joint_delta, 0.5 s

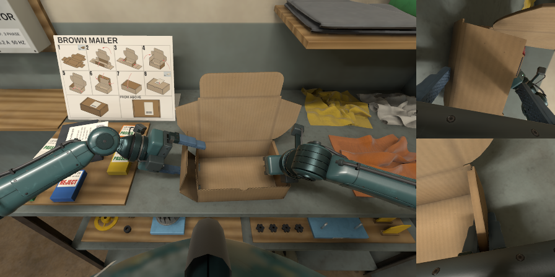R joints 45 52 -70 119 28 -72 65, 469 -200 25, 56 2 -83, 5 -100 1, 9. L joints 38 46 -54 107 96 -45 40, 442 48 96, 16 -86 -49, 3 -49 87, 109. Torso joints 405. Base. Head 0 46. Camera 108 1 514, 70 0 -72, 0 -100 0

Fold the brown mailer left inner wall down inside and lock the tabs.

R488497494494478515510499 L478467519488539527464499 B500500500 E501500
